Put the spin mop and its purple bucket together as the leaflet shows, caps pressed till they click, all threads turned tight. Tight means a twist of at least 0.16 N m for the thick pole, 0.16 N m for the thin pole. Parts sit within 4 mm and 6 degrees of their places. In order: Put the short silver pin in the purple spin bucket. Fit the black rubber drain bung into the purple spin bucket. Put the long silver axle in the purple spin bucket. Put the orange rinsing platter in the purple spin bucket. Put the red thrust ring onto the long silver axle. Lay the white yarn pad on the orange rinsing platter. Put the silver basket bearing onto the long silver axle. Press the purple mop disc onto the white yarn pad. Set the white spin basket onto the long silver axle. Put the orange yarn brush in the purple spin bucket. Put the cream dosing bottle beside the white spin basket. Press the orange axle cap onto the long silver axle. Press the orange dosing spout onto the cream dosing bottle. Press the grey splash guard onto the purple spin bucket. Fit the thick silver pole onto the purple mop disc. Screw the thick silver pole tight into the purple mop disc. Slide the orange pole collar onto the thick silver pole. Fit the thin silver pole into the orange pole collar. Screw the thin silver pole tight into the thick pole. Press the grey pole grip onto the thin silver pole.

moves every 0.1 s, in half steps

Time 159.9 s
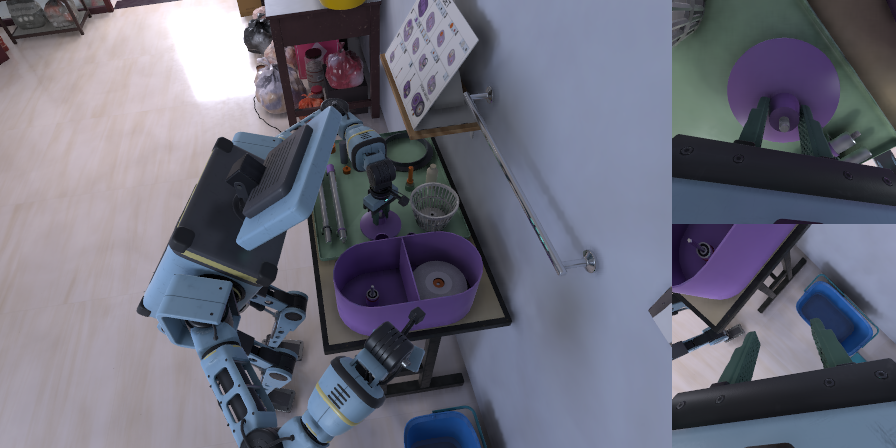C551 R515753357518593533589500454060e447736302 L513793493500600499424500436034e478740563

L516402484500502494500
L525404477499504490500e523460481
L534408469499504490500
L542416460499504490500
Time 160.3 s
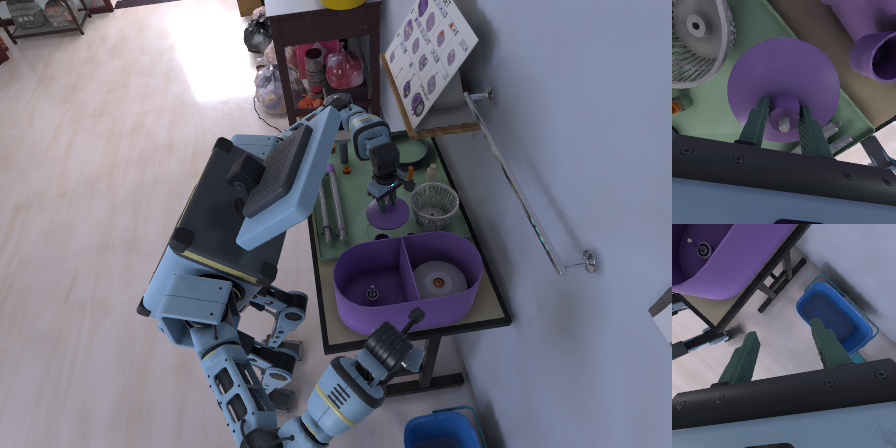C551 R515753357518593533589500454060e447736302 L519772487507600499422505438034e483733558

L548422452499504493500
L553430445499504493500
L554438436
L553448429499502496500
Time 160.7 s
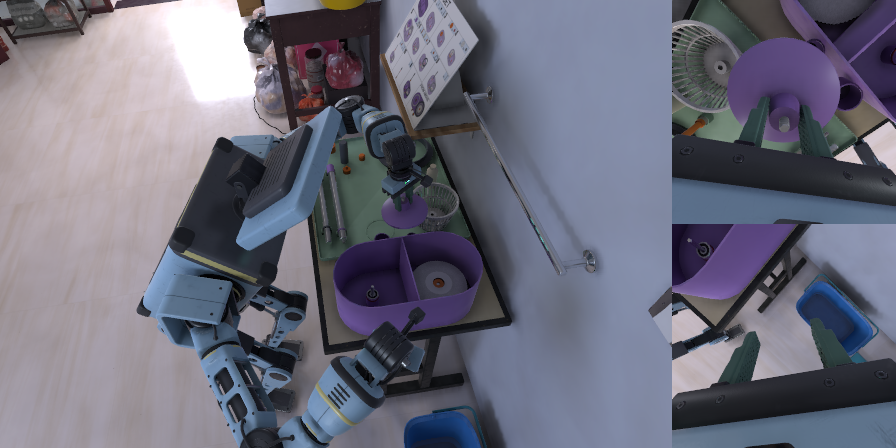C551 R515753357517593533589500454060e447736302 L530758475511599498421508439034e493726545

L553456426e542468423
L554466421e537468414
L554478415
L552494412
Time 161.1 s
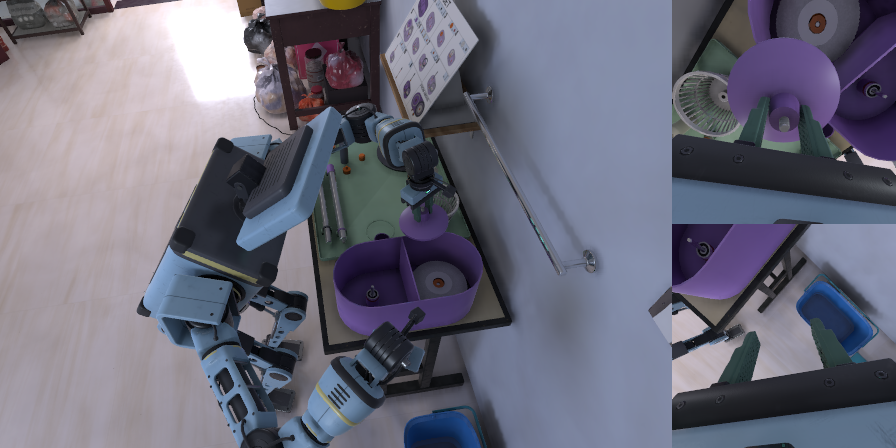C551 R515753357517593533589500454060e448736302 L542751457512599498421508440034e502720526

L547506410500498500500
L540524411500498503500
L533542415500498503500
L526564428501496504500
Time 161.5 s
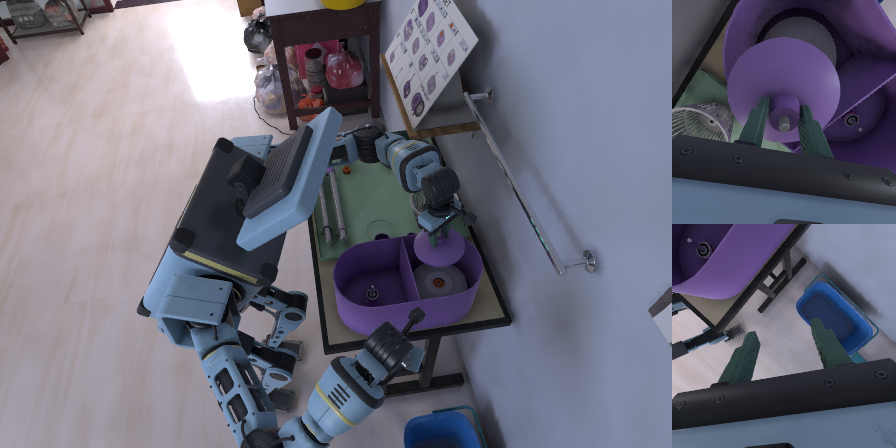C551 R515753357517593533589500454060e448736302 L550757438509600499421506439034e506721505

L517582446500496506500e506534445
L512596464499496508500e505542459
L506600479501496510500e502548472
L501592489501496507500
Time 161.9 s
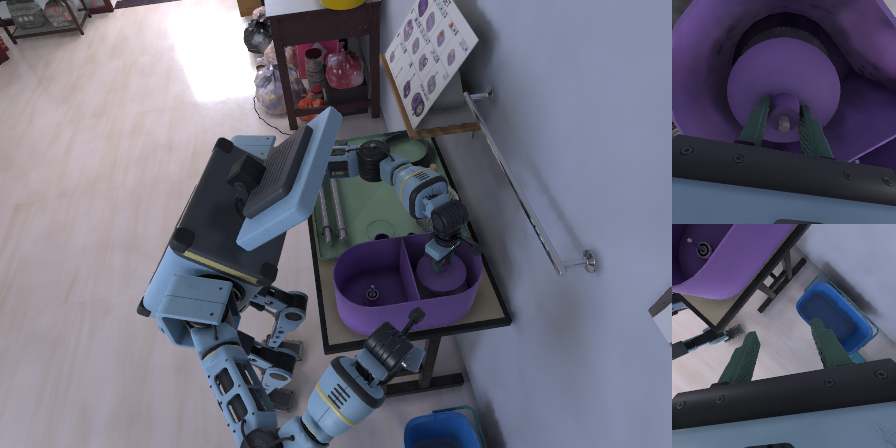C551 R515753357517593533589500454060e448736302 L552778431502600500423502436034e507730495

L499572496500496506500
L499542498
hold
hold
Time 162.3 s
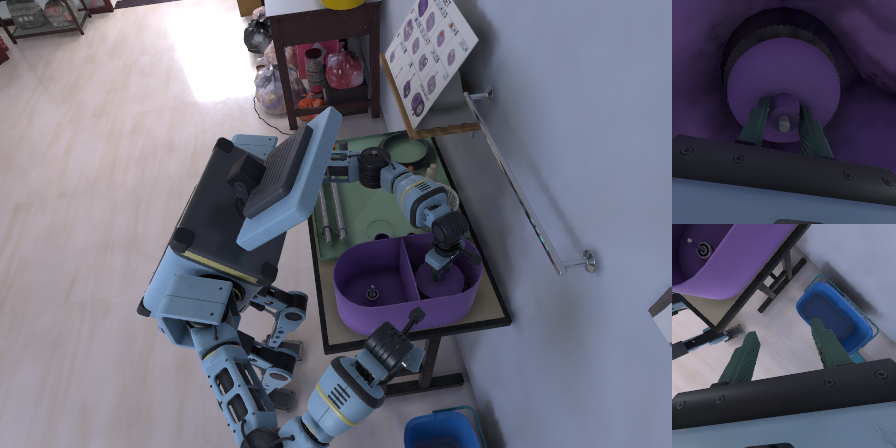C551 R515753357517593533589500454060e448736302 L552785430501600499424500435034e507736494

hold
L500508503
L500518503
L498522501
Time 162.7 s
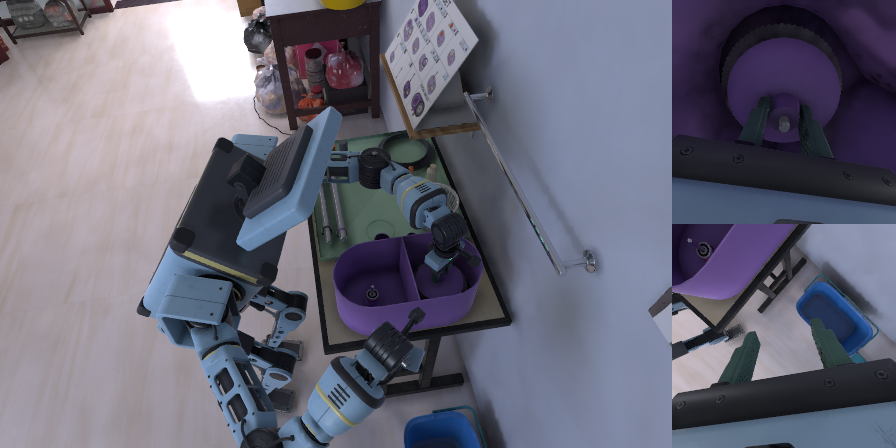C551 R515753357517593533589500454060e448736302 L552788431500600499424500435034e507737494

L500520500
L500518500
L500518500
L500524500
